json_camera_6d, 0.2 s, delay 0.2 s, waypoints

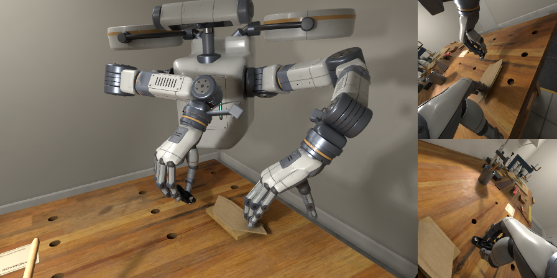R -57 111 657, 6 94 33, -72 27 -64, 16, tips 15 32 124, 21 63 125, 4 64 125, -12 59 122, -28 61 110. L 140 146 594, 7 95 31, 100 -5 -7, 96, tips 15 12 123, 21 -106 124, 4 -107 125, -13 -107 122, -28 -104 102. Camera 365, -6 -94 -32
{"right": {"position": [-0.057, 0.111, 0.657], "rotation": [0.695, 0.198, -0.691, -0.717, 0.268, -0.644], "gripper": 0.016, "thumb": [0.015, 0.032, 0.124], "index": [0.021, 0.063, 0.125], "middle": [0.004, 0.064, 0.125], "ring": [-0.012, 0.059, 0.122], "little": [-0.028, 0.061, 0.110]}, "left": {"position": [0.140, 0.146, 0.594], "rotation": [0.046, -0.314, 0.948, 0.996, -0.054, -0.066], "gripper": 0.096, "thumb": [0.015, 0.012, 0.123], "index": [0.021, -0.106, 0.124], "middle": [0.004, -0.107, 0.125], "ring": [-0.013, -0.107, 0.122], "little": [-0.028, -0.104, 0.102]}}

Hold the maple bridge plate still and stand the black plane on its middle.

{"right": {"position": [0.014, 0.112, 0.635], "rotation": [0.855, 0.122, -0.504, -0.516, 0.305, -0.801], "gripper": 0.002, "thumb": [0.017, 0.047, 0.119], "index": [0.021, 0.054, 0.122], "middle": [0.004, 0.059, 0.123], "ring": [-0.012, 0.058, 0.122], "little": [-0.028, 0.060, 0.110]}, "left": {"position": [0.142, 0.150, 0.595], "rotation": [0.028, -0.317, 0.948, 0.996, -0.073, -0.054], "gripper": 0.096, "thumb": [0.015, 0.011, 0.124], "index": [0.021, -0.105, 0.124], "middle": [0.003, -0.102, 0.126], "ring": [-0.012, -0.107, 0.122], "little": [-0.029, -0.104, 0.102]}}
